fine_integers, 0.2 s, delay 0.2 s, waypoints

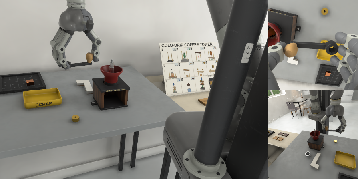R 424 431 214, 0 -2 -100, -42 91 -2, 110, tips 0 -70 175, 30 54 178, 0 64 178, -30 54 178. Camera -400 409 491, 88 -21 -43, -19 -98 9
42375,43074,21356,6688,-30676,296,11050,0,-6981,17543,3034,5391,17790,0,6399,17761,-3034,5374,17790

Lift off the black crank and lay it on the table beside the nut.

40687,47232,12258,8486,-30312,366,9493,0,-6478,17587,3034,5372,17792,0,5471,17820,-3034,5362,17792
